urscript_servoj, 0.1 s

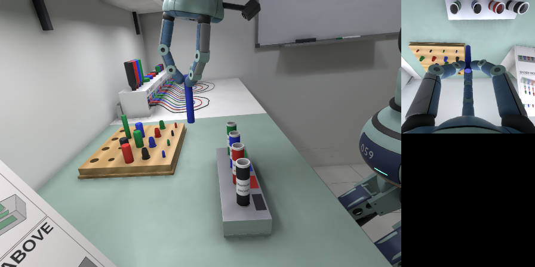R joints -17 14 91 -8 54 -40, 515 135 217, 21 0 -98, 49 86 11, 9, tips 0 -14 146, 11 7 146, -9 6 146. Torso joints 202. Base. Camera 475 514 277, 6 -91 -41, -100 -3 -9
servoj([-0.2891, 0.2437, 1.5859, -0.1336, 0.9338, -0.6960])
rq_move(238)
set_thumb([0.000, -0.014, 0.146])
set_index([0.011, 0.007, 0.146])
set_middle([-0.009, 0.006, 0.146])
set_torso([0.202])
set_base([0.000, 0.000, 0.0000])

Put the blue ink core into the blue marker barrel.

servoj([-0.3467, 0.1420, 1.7094, -0.1511, 0.9380, -0.6290])
rq_move(255)
set_thumb([0.000, -0.006, 0.142])
set_index([0.001, 0.001, 0.141])
set_middle([0.001, 0.000, 0.141])
set_base([0.000, 0.000, 0.0001])
